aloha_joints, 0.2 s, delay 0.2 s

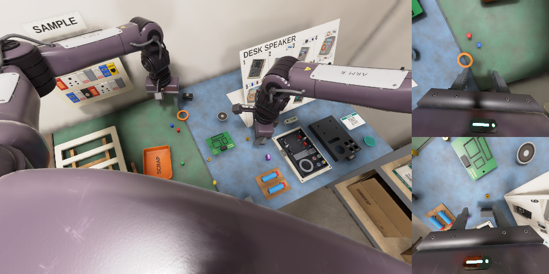R joints 90 14 -118 84 -62 2 -125, 485 -50 90, 0 0 -100, 96 27 0, 56. L joints 68 48 -83 77 -77 -12 133, 523 302 90, 0 0 -100, -27 96 0, 56. Torso joints 839. Base. Camera 120 21 710, 43 14 -89, 30 -95 0
[1.190, 0.838, -1.455, 1.343, -1.338, -0.209, 2.314, 0.51, 1.565, 0.239, -2.059, 1.458, -1.080, 0.039, -2.187, 0.51, 0.839, 0.000, 0.000, 0.000]

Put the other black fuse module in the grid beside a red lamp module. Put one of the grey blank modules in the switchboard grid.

[1.188, 0.851, -1.453, 1.360, -1.336, -0.210, 2.318, 0.51, 1.567, 0.240, -2.056, 1.470, -1.083, 0.032, -2.177, 0.51, 0.839, 0.035, -0.009, -0.074]
